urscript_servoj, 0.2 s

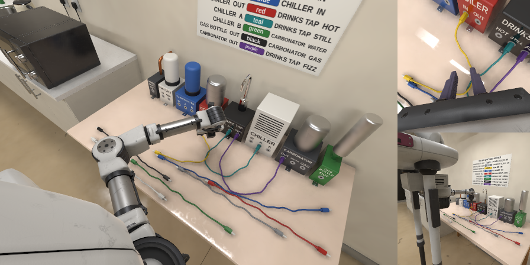R joints -70 88 88 105 -64 -88 -83, 778 224 137, 30 32 -90, 75 -66 1, 28. Torso joints 675. Base. Camera 267 -66 829, 54 35 -76, 57 -82 3
servoj([-1.2263, 1.5424, 1.5392, 1.8262, -1.1086, -1.5385, -1.4449])
rq_move(191)
set_torso([0.675])
set_base([0.000, 0.000, 0.0000])

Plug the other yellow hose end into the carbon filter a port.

servoj([-1.2796, 1.5443, 1.5340, 1.8898, -1.1187, -1.6689, -1.6944])
set_torso([0.678])
set_base([0.000, 0.000, -0.0001])
